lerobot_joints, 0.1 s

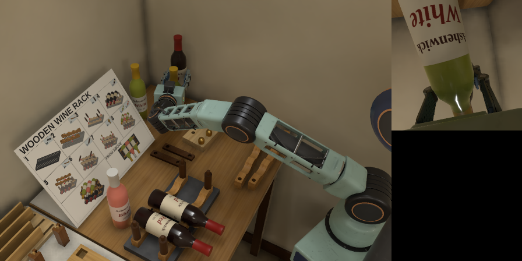R joints -29 63 -19 67 -85 60 -51, 806 -16 161, 64 -76 -11, 76 65 0, 57. Torso joints 307. Base. Camera -145 724 1070, 53 -47 -71, -65 -76 0
{"j1.pos": -28.6, "j2.pos": 63.0, "j3.pos": -19.2, "j4.pos": 67.1, "j5.pos": -85.1, "j6.pos": 59.6, "j7.pos": -50.5, "grip.pos": 41, "t1.pos": 306.8, "forward.pos": 0.0, "left.pos": 0.0, "turn_left.pos": 0.0}

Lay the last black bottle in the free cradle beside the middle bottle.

{"j1.pos": -28.8, "j2.pos": 62.9, "j3.pos": -19.3, "j4.pos": 67.2, "j5.pos": -85.3, "j6.pos": 59.8, "j7.pos": -50.4, "grip.pos": 33, "t1.pos": 307.0, "forward.pos": -0.1, "left.pos": 0.2, "turn_left.pos": 0.0}
